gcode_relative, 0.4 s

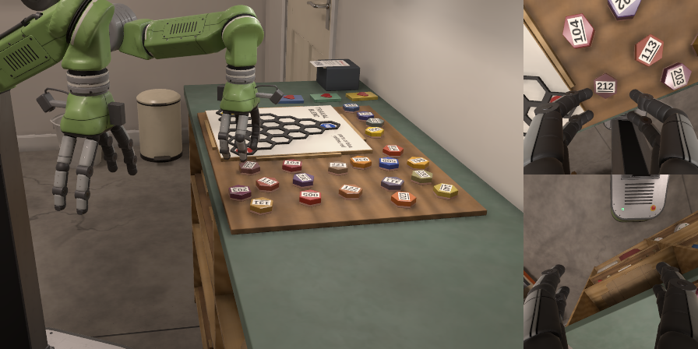R 393 -238 147, 0 0 -100, 0 100 0, 126, tips 18 -74 147, 18 74 147, -18 74 147, -18 -74 147. L 479 171 67, 0 0 -100, 2 -100 0, 52, tips 18 34 147, 18 -34 146, -18 -34 146, -18 34 146. Base. Camera 902 -1003 554, -28 87 -40, 95 31 2

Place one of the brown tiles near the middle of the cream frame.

T2 G91 G1 X-0.8 Y2.3 Z-3.7 A0.0 B0.0 C0.0 S52.3
